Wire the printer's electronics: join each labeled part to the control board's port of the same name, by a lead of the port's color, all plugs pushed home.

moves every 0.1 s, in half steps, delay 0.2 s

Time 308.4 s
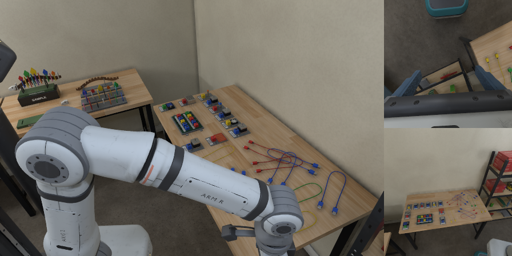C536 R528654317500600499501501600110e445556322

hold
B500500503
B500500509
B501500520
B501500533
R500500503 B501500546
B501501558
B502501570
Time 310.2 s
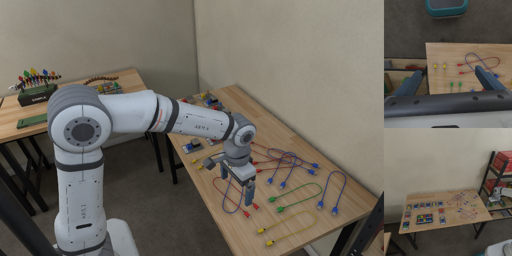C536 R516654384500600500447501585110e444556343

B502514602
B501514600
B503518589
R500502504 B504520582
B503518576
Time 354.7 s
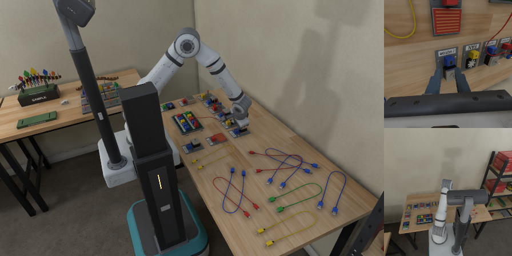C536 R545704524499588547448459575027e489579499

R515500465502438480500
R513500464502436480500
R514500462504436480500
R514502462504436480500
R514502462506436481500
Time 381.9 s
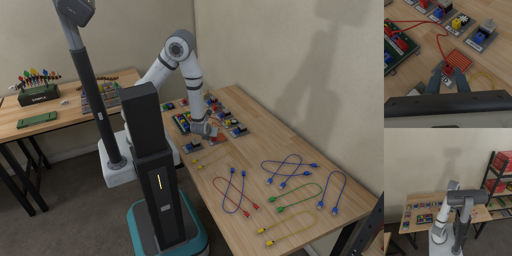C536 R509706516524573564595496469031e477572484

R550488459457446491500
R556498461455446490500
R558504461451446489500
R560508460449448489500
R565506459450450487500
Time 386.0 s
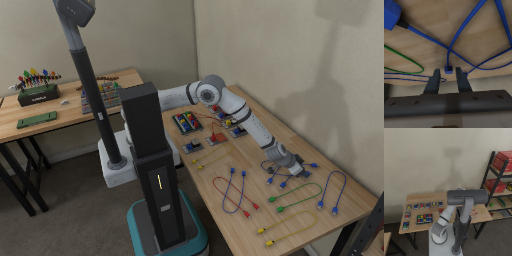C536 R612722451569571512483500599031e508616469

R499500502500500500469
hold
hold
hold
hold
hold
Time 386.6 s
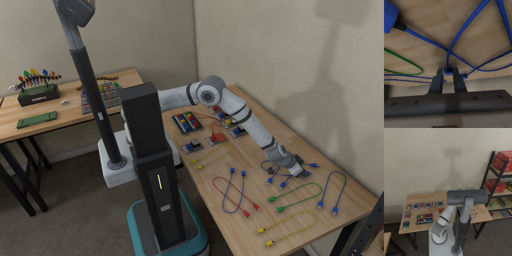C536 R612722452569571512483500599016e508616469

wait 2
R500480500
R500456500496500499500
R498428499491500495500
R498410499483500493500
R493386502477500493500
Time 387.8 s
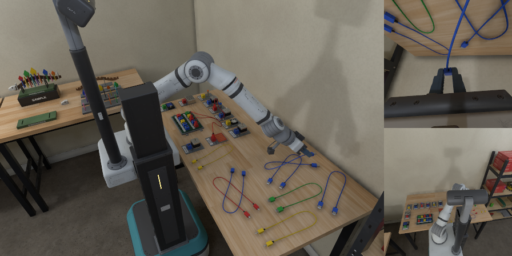C536 R609685452575566496484524596016e493587479

R483362507469504491500
R482364505467508492500
R482370505469508493500
R484374506473506492500
R486382506480504492500
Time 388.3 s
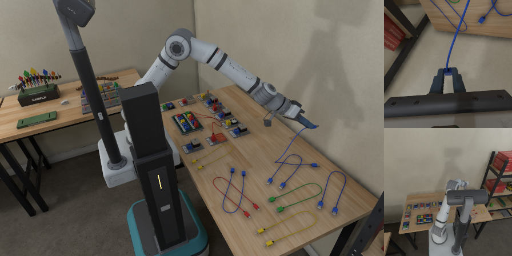C536 R605653454579558478489548587016e480573487

R486392506481504492500
R490408505485504493500
R493420504487502494500
R493430504490502493500
R491434503490502493500
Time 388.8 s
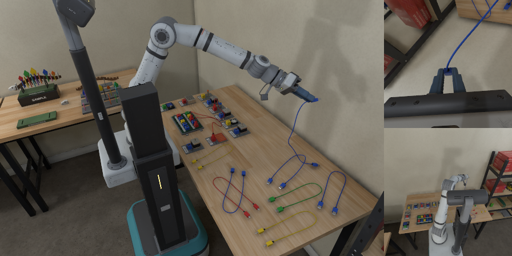C536 R600622455581546464497565576016e466564493

R492434506491502495500
R493434504491504495500
R491432503491504495500
R491434503492504493500
R493438504492502493500
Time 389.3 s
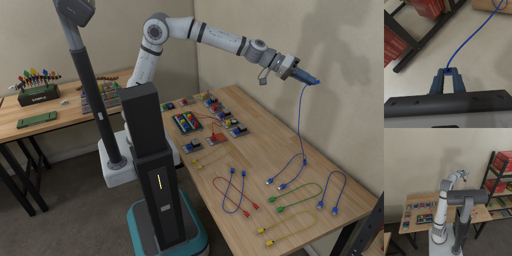C536 R598604456582538458502571570016e460561496

R495442503491502495500
R498450501
R498460501
R500476500499500498500
R500490500
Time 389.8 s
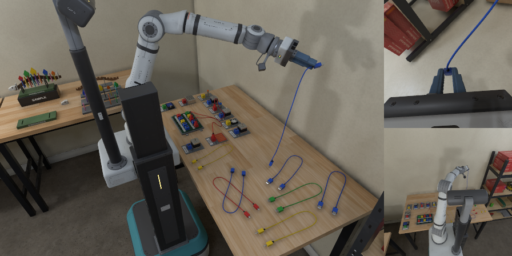C536 R597590457583533455506575565016e457559497

hold
hold
hold
hold
hold
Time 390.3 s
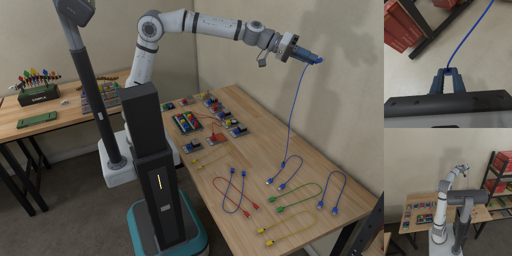C536 R597588457583532454507576565016e457559497

hold
hold
hold
hold
hold
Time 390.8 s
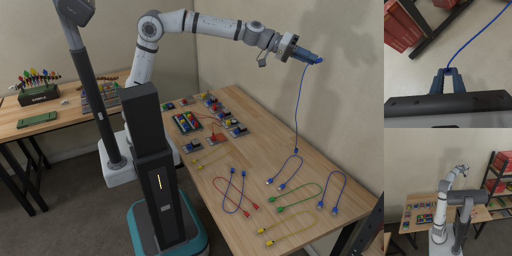C536 R597588457583532454507576565016e457559497

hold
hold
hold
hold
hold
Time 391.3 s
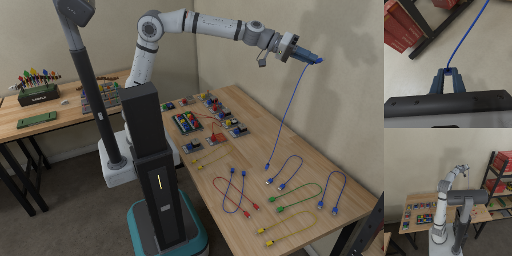C536 R597588457583532454507576565016e457559497

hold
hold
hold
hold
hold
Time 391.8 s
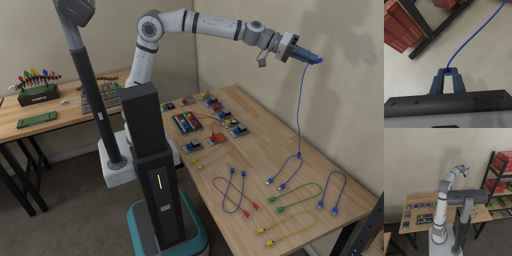C536 R597588457583532454507576565016e457559497

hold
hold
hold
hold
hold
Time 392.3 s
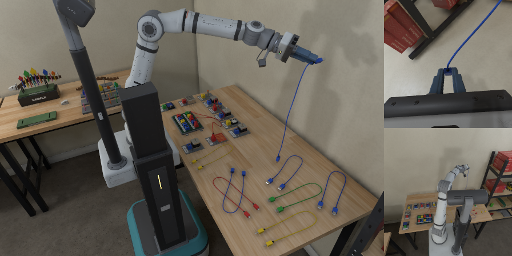C536 R597588457583532454507576565016e457559497

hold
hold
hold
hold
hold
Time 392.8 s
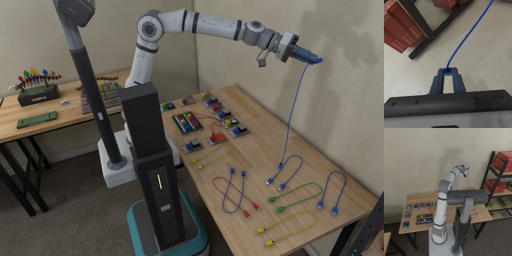C536 R597588457583532454507576565016e457559497

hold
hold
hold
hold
R483504509499500504500
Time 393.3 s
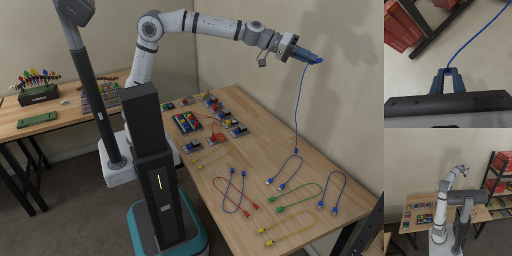C536 R597588457583532454507576565016e457559497

R463508520498500508500
R439510536497500511500
R424516544495500515500
R415534552494498521500
R415552554492496527500
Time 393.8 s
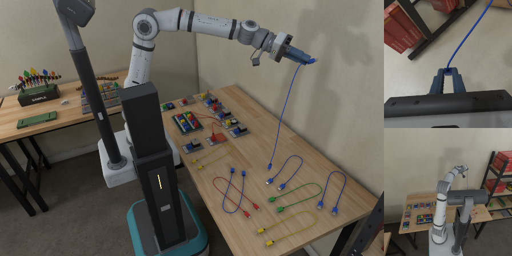C536 R588589462581535454503577563016e447556499

R434580547490496533500
R457604539491496537500
R473614542490496539500
R473610555488492538500
R464596577487488536500
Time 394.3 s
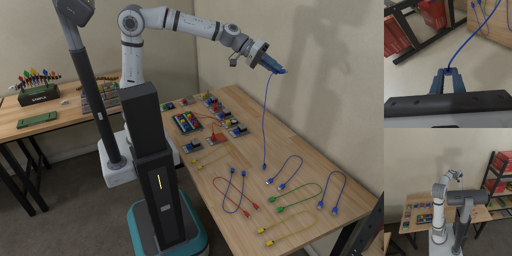C536 R571608474571552453480580557016e441554502

R458584596487482536500
R457578608485480535500
R454578609485478535500
R454580609483476537500
R454578609483474537500
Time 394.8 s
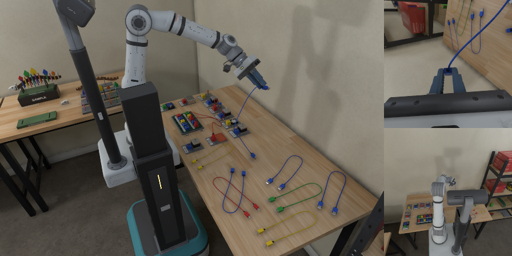C536 R561631496559566453449575542016e445555507

R454578611481474536500
R454578609479474535500
R455576608477474535500
R455576608477472535500
R457576608477472535500
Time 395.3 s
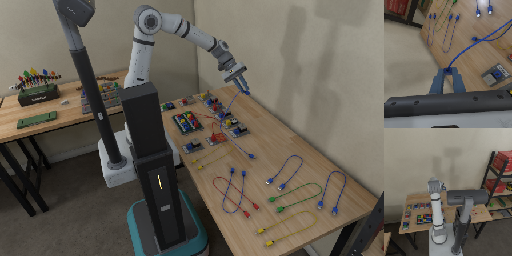C536 R550652524546575452420559514016e453559519

R455576608476474532500
R455576608476474530500
R455574608474474530500
R457572606477476528500
R458572602478478525500
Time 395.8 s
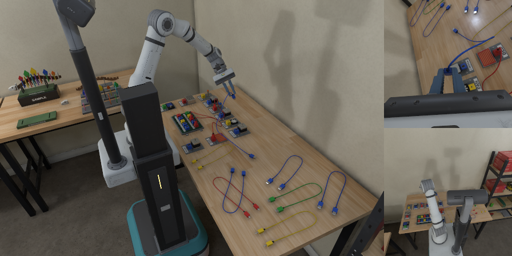C536 R538671552537575445407533483016e463570540

R463570587478482523500
R468568570482484519500
R481564542484490518500
R490558518487496515500
R496550505491500508500
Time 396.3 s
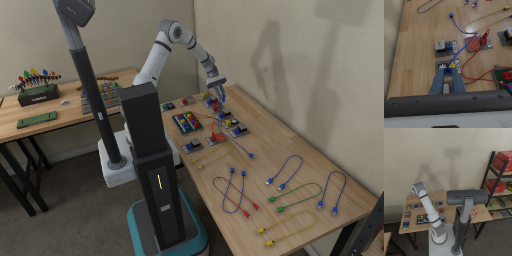C536 R529689575532571437408508463016e468586561

R500538500497500503500
R500520500
hold
hold
hold
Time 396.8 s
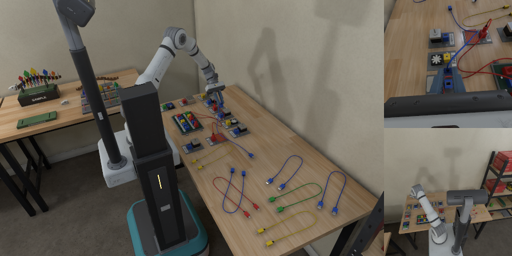C536 R528699576528569433408501462016e471593565

hold
hold
R497508510
R496520520500502500500
R498534520
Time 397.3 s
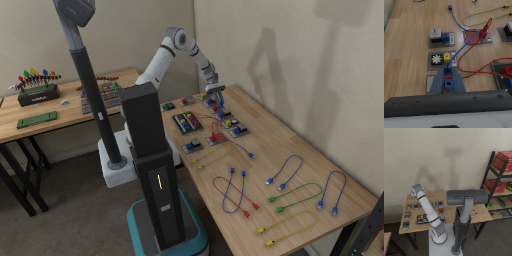C536 R528699576528569433407501462016e471593565

R499540510
R499538502
R500530500
R500522500
R500518500
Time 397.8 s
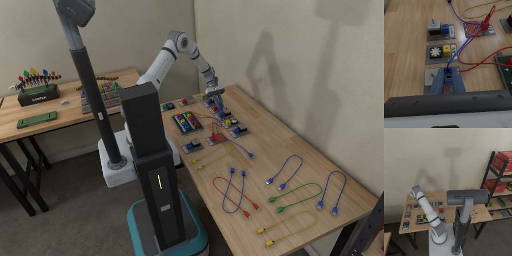C536 R528708579527569433407501463016e473600569

R500516500
R500516500
R500514500
hold
hold
